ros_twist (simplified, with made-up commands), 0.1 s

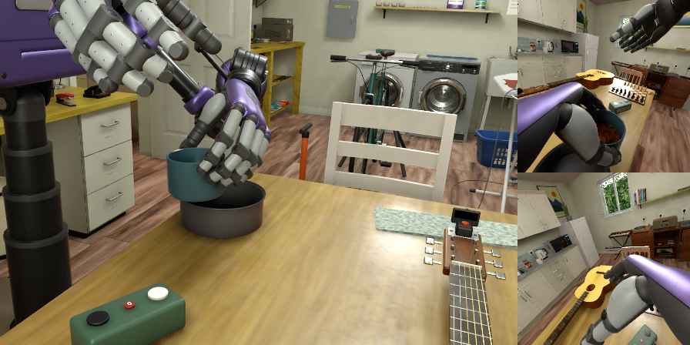R 702 -436 442, 77 12 -63, 15 -99 0, 168, tips 26 -19 216, 37 182 218, 7 183 219, -22 184 213, -49 181 180. L 575 -136 177, -39 -59 -71, -75 65 -13, 114, tips 25 -10 218, 37 -151 220, 7 -151 219, -22 -146 213, -48 -149 191. Camera 973 -1027 488, -26 91 -32, 96 29 4

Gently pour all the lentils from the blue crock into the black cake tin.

right_twist: {linear: {x: 0.000, y: 0.000, z: 0.000}, angular: {x: 0.00, y: 0.00, z: 0.00}}
right_gripper: {position: 0.168}
right_thumb: {thumb_x: 0.000, thumb_y: 0.000, thumb_z: 0.000}
right_index: {index_x: 0.000, index_y: 0.000, index_z: 0.000}
right_middle: {middle_x: 0.000, middle_y: 0.000, middle_z: 0.000}
right_ring: {ring_x: 0.000, ring_y: 0.000, ring_z: 0.000}
right_little: {little_x: 0.000, little_y: 0.000, little_z: 0.000}
left_twist: {linear: {x: 0.094, y: 0.186, z: 0.023}, angular: {x: 0.26, y: -0.48, z: 0.48}}
left_gripper: {position: 0.099}
left_thumb: {thumb_x: 0.000, thumb_y: 0.000, thumb_z: 0.000}
left_index: {index_x: 0.000, index_y: 0.000, index_z: 0.000}
left_middle: {middle_x: 0.000, middle_y: 0.000, middle_z: 0.000}
left_ring: {ring_x: 0.000, ring_y: 0.000, ring_z: 0.000}
left_little: {little_x: 0.000, little_y: 0.000, little_z: 0.000}
